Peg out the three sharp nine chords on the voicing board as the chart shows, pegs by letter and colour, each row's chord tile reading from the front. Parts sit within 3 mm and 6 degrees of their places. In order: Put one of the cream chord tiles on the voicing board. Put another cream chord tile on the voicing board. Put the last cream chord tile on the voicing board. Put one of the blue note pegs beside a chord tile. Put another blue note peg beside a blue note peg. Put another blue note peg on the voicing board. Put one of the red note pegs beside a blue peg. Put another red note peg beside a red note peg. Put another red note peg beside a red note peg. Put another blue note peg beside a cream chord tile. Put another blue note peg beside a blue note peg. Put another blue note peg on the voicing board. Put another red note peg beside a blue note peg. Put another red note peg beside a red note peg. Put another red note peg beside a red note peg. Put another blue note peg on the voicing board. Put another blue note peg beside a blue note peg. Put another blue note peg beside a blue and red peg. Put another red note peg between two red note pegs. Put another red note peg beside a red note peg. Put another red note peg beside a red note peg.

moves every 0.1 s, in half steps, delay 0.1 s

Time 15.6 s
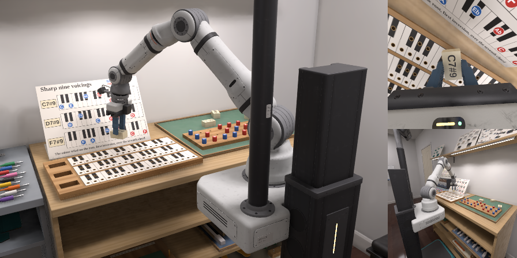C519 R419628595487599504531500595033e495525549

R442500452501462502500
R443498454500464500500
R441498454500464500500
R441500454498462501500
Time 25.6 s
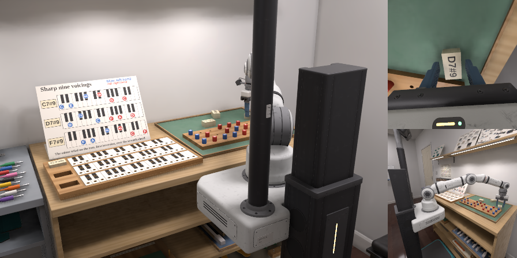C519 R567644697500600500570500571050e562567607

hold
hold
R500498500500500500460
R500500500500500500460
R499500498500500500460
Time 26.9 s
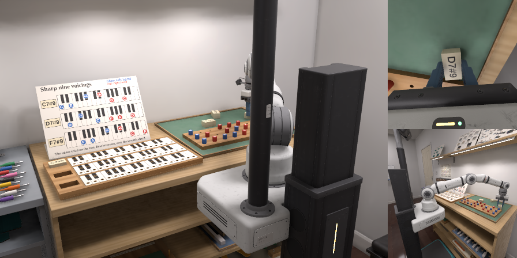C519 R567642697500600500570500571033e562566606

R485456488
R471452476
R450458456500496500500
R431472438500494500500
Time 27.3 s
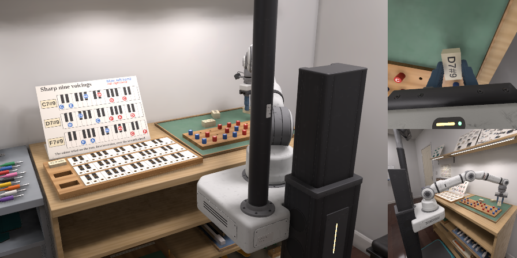C519 R562633694500600500570500571033e559553601

R421484431500490500500
R420492430498486501500
R420496430498484501500
R418498430500482500500
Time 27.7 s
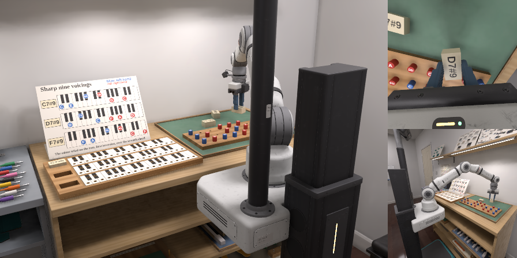C519 R546630679500600500564500577033e550536591

R418498430500482500500
R419498432498482501500
R419498432498480501500
R418498430500480500500
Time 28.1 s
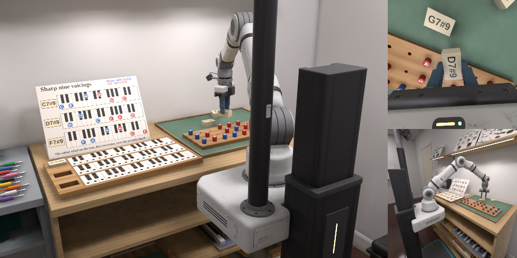C519 R530630665500600500554500584033e544528584

R420498430500482500500
R420500430498482501500
R421500431498480501500
R419498432498480501500
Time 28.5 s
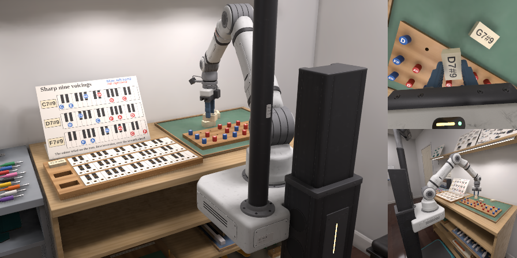C519 R510630648501600500539500592033e534520573

R418498430501482502500
R418498430501482502500
R421500431498482501500
R421500431498482501500
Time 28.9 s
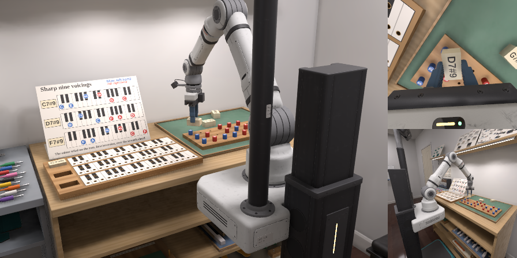C519 R492630633500600500526500597033e526516565

R418500430500480500500
R418498430500480500500
R419498432498482501500
R421500433499482503500
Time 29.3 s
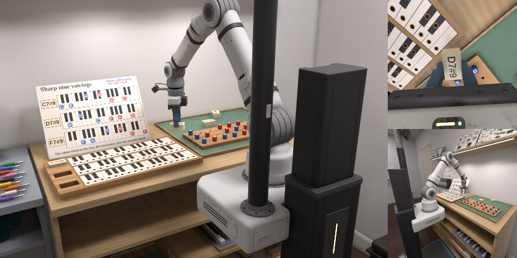C519 R475630617501600500512500599033e518515558

R419500432501482502500
R418498430500482500500
R418498430498480501500
R419500432498480501500
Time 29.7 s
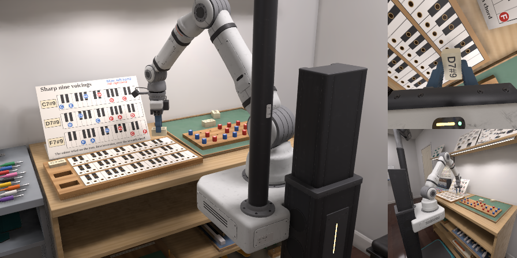C519 R457630602500600500498500600033e510515551

R421500431500482500500
R421500431500482500500
R420500430499480503500
R419500432499480503500
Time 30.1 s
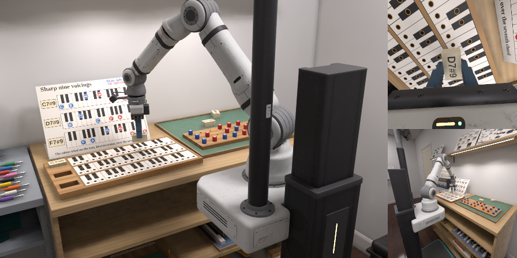C519 R439630587501600500483500599033e501518545

R419498432500482500500
R418500430500482500500
R418500430500482500500
R421500431498482501500
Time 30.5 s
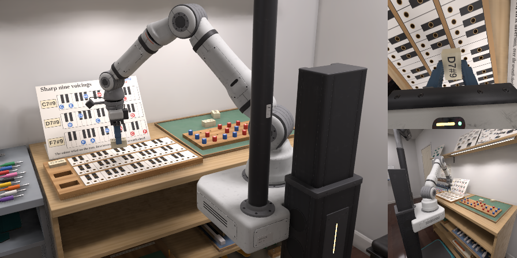C519 R422630571501600500469500595033e492523538

R419500432499480503500
R419500432501480502500
R419500432500484500500
R419502432500486500500
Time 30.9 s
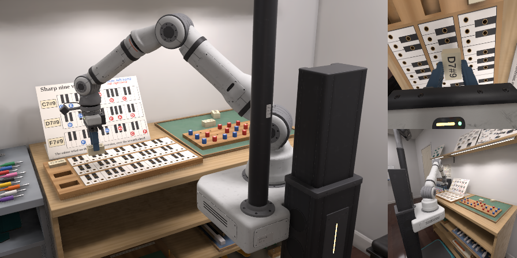C519 R404630556500600500456500590033e482531532

R421508433499490503500
R427516438499492503500
R442526452
R460534467500498500500
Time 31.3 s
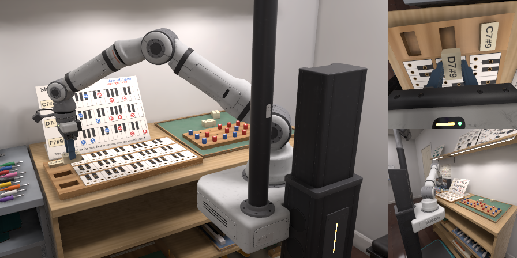C519 R389631543500600500450500586033e474539527

R480530483
R494522496
R502510499
hold
